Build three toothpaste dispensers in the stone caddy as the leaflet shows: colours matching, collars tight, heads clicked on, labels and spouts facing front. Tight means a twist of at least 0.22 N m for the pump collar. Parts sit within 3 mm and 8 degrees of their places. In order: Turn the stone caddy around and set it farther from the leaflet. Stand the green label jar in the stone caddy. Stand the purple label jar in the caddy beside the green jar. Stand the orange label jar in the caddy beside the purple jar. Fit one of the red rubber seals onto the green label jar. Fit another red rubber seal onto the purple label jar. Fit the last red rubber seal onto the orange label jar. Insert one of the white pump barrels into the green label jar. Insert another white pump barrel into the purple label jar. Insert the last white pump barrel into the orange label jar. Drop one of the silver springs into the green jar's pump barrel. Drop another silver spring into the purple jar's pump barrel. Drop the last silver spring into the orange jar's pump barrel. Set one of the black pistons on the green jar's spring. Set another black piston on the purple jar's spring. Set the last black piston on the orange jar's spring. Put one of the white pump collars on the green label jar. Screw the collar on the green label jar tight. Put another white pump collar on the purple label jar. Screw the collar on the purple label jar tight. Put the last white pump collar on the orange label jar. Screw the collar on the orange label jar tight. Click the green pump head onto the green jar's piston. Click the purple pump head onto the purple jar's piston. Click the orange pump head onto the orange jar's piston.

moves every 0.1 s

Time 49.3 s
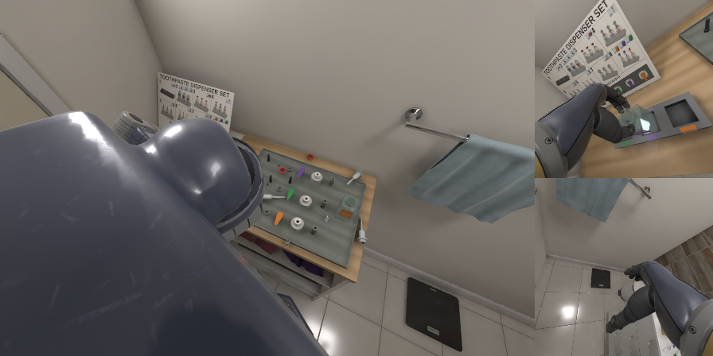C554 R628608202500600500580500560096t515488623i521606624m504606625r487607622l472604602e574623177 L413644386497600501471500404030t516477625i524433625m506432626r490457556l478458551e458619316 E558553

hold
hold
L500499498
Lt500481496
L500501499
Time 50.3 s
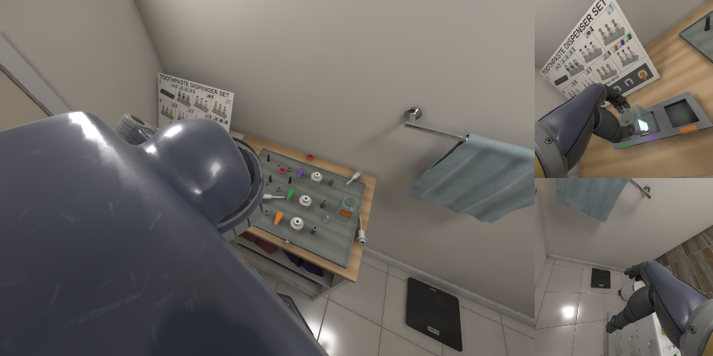C554 R628608202500600500580500560096t515488623i521606624m504606625r487607622l472604602e573623177 L413645387497600502472501404030t516478625i524433625m506433625r490457556l478458551e458620316 E558553

hold
hold
hold
hold
hold
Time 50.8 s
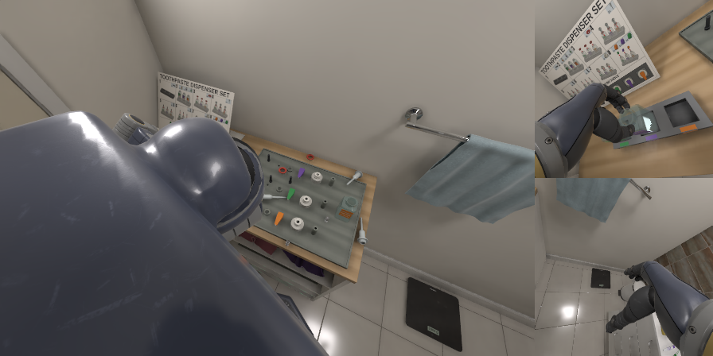C554 R628608202500600500580500560096t515488623i521606624m504606625r487607622l472604602e574623177 L413645386497600501472500404030t515478625i524433625m506432626r490457556l478458551e458619316 E558553

L500499498
L500501499
L499504499
L500505498
L500504498
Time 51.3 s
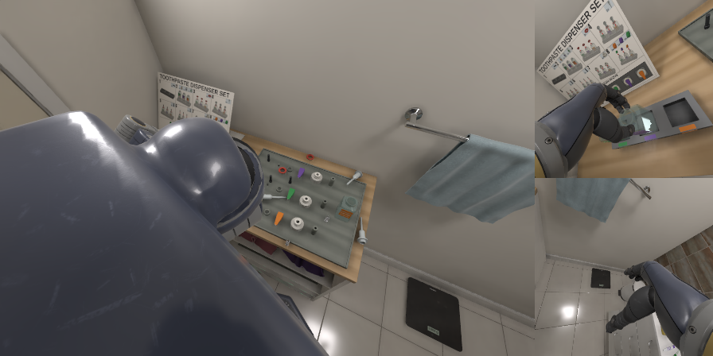C554 R628608202500600500580500560096t515488623i521606624m504606625r487607622l472604602e574623177 L413647386497600501472500404030t515478625i524433625m506432626r490457556l478458551e459620315 E558553

L500503499
L499504499
L499505499
L500504498
L500502498
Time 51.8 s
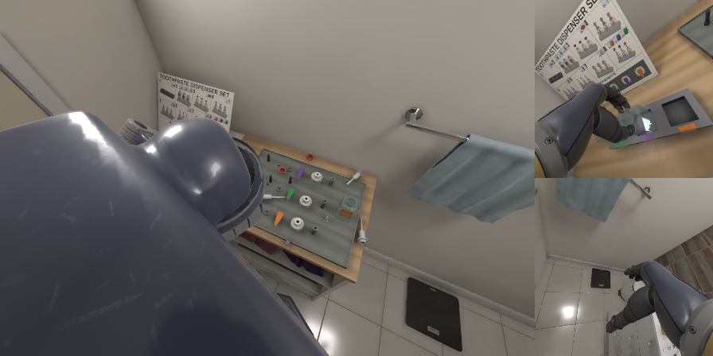C554 R628608202500600500580500560096t515488623i521606624m504606625r487607622l472604602e574623177 L413650386497600501471500404030t515478625i524433625m506432626r490457556l478458551e459621315 E558553

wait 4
L499499498
hold
hold
L500499498t501484496i498508498m500508497
L500499498500499500500t500493499i499503499m500503499
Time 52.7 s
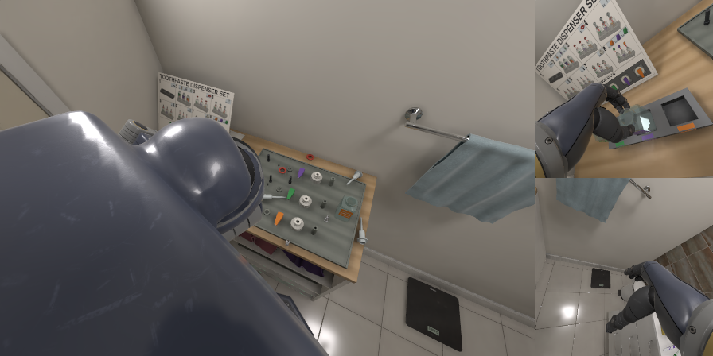C554 R628608202500600500580500560096t515488623i521606624m504606625r487607622l472604602e574623177 L413650385497600501472500404030t515478625i524433625m506432626r490457556l478458551e459621314 E558553

Lt500501500i500499500m500499500
L501497498500501500500t500502500i500498500m500498500
L508487495t500503500i500497500m500497500
L519478491t500504500i500496500m500496500
L537479486500501500500t500508499i500491500m500490499r500501502l501502502
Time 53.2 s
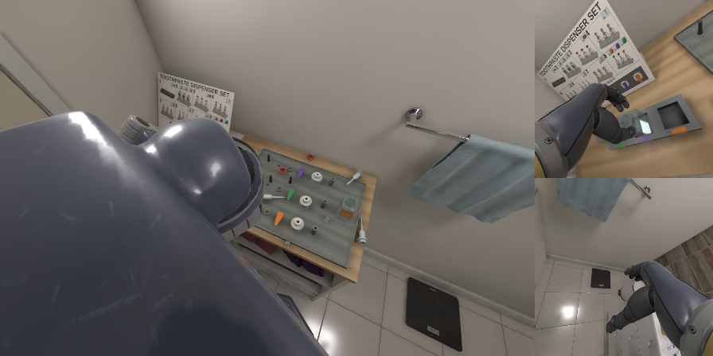C554 R628608202500600500580500560096t515488623i521606624m504606625r487607622l472604602e574623177 L420644383497600501471500404040t515482625i524428625m506427626r490457556l478458551e462622313 E558553

L552485482500502500500t500508499i500489500m500489499r500502506l500501503
L559490480500502499500r500500505l501502505
L561492479500502499500m500497500r500500503l500501504
L561494479499502499500r500500502
L561495479499503499500r500500502l500500502
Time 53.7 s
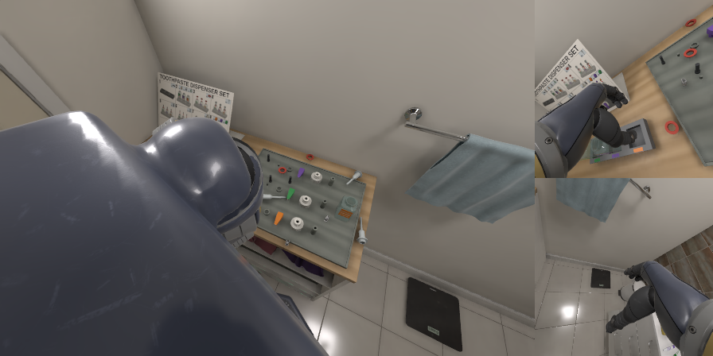C554 R628608202500600500580500560096t515488623i521606624m504606625r487607622l472604602e574623177 L452639372497600501468500405056t515489624i524418625m506417625r490459562l478460557e476631299 E558553

L561496479500503499500r500500502
L561497480500503499500r500500502l501500502
L560497480499503499500
L560497480499502498500r500501501
L560497480500502498500r500501501
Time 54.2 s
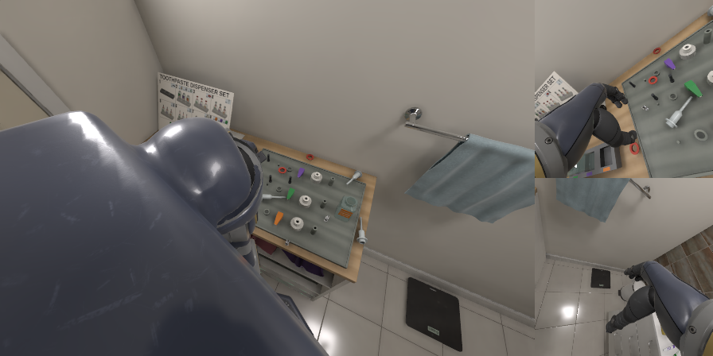C554 R628608202500600500580500560096t515488623i521606624m504606625r487607622l472604602e574623177 L486637361498600501463500407057t515489624i524418625m506417625r490459565l479461559e483634280 E558553

L559498480500503499500
L559498480500503499500
L560498480499503499500r500500501
L560499480
L560500480500502499500
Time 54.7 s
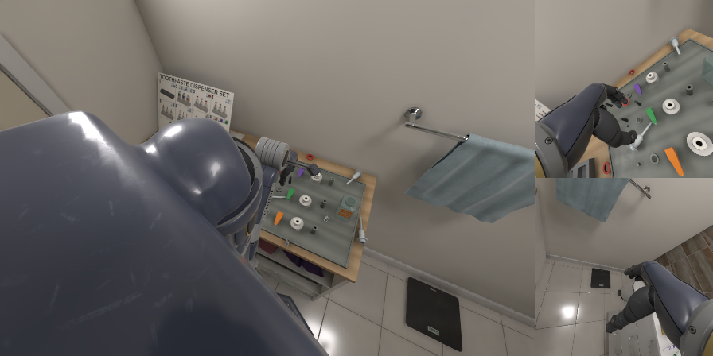C554 R628608202500600500580500560096t515488623i521606624m504606625r487607622l472604602e574623177 L520637350498600500459500409057t515489624i524418625m506417625r490460566l479460559e480633274 E558553

L560499480500503499500
L560499480500503499500
L560501480500502499500
L559502480
L558502481499502499500e521495536
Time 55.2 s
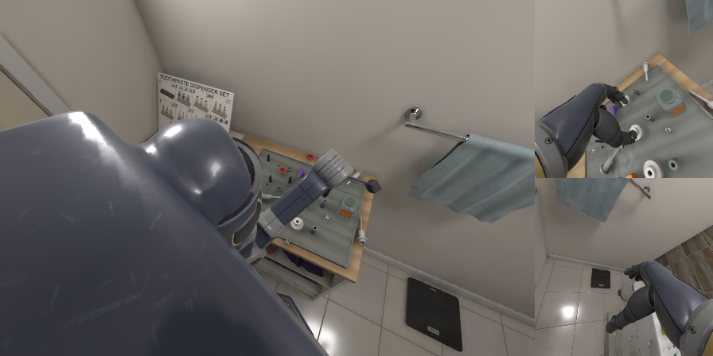C554 R628608202500600500580500560096t515488623i521606624m504606625r487607622l472604602e574623177 L554637338499600501455500411057t515489624i524418625m506417625r490460566l479460559e484633287 E558553

L556503481
L546505484
L534506488
L517504494
hold
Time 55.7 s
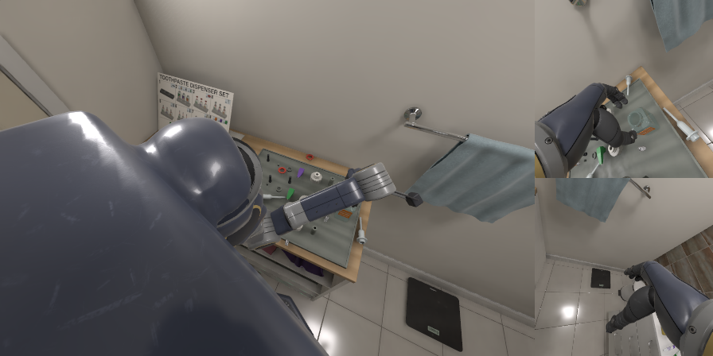C554 R628608202500600500580500560096t515488623i521606624m504606625r487607622l472604602e573623177 L573640332499600500454500411057t515489624i524418625m506417625r490460566l479460559e495630299 E558553

hold
hold
hold
hold
L499500501
hold
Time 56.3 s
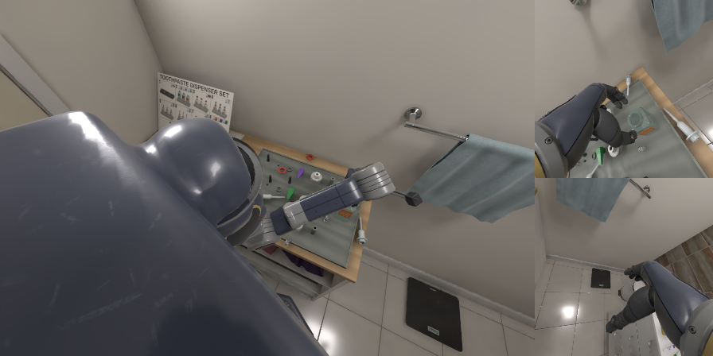C554 R628608202500600500580500560096t515488623i521606624m504606625r487607622l472604602e573623177 L573640332500600500454500411057t515489624i524418625m506417625r490460566l479460559e495630299 E558553

L498499501
hold
hold
hold
L500510502500499500500
L500520504500497500500
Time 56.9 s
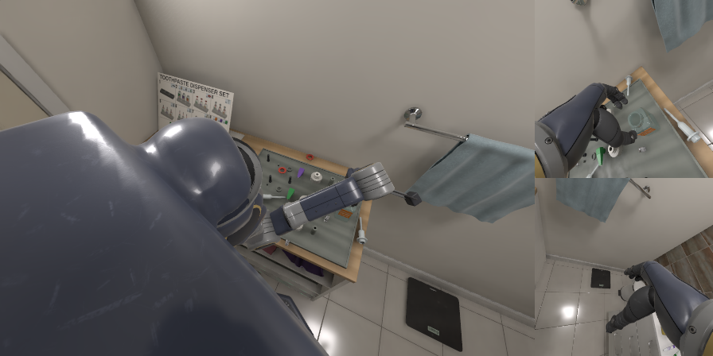C554 R628608202500600500580500560096t515488623i521606624m504606625r487607622l472604602e573623177 L573642333500600500455500411057t515489624i524418625m506417625r490460566l479460559e494630298 E558553

L499521503
L499518501
L498513500
L498509499
L499505500
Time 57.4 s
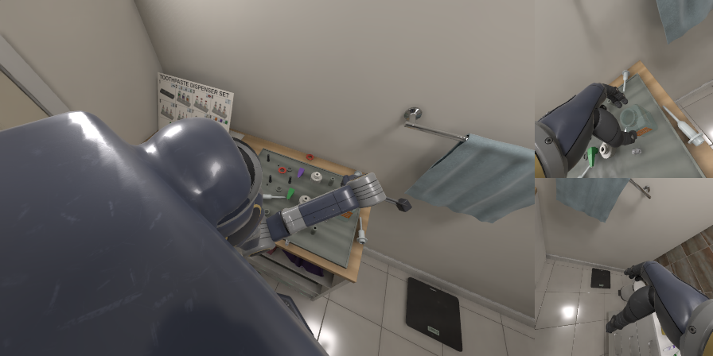C554 R628608202500600500580500560096t515488623i521606624m504606625r487607622l472604602e573623177 L573650334500600500457500410057t515489624i524418625m506417625r490460566l479460559e491632295 E558553

hold
hold
L499499499
Lt500495500i499504500m500504500
Lt500487500i499512500m500512500
Li500512500m500512500
